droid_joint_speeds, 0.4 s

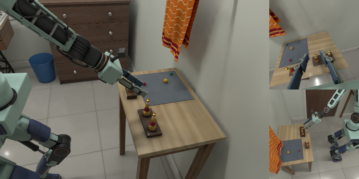R joints 62 26 67 137 38 -22 123, 558 1 174, 74 6 -66, 10 -99 1, 50. Torso joints 301. Base. Camera 441 -561 653, 13 75 -65, 99 -13 5

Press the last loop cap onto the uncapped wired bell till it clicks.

[0.17, -0.14, 0.14, 0.04, 0.01, 0.11, 0.06, 0.64, 0.000, 0.000, 0.000, 0.000]
